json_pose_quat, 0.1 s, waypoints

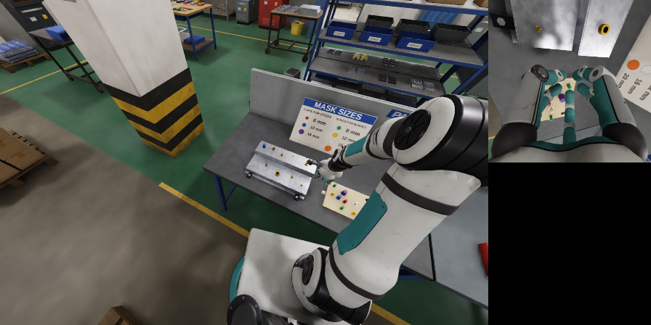R 545 -88 148, 31 -5 -95, 48 -86 20, 28, tips 0 -22 146, 20 -7 146, 13 18 146, -13 18 147, -21 -6 147. Base. Camera 13 204 866, 57 14 -81, 24 -97 0
{"arm": {"position": [0.545, -0.088, 0.148], "rotation": [0.066, 0.952, 0.261, 0.146], "gripper": 0.028, "thumb": [0.000, -0.022, 0.146], "index": [0.020, -0.007, 0.146], "middle": [0.013, 0.018, 0.146], "ring": [-0.013, 0.018, 0.147], "little": [-0.021, -0.006, 0.147]}, "base": [0.000, 0.000, 0.000]}

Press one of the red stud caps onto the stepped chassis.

{"arm": {"position": [0.505, -0.152, 0.149], "rotation": [0.077, 0.952, 0.262, 0.137], "index": [0.021, -0.007, 0.146], "middle": [0.012, 0.018, 0.146], "little": [-0.020, -0.006, 0.147]}, "base": [0.000, 0.001, 0.000]}
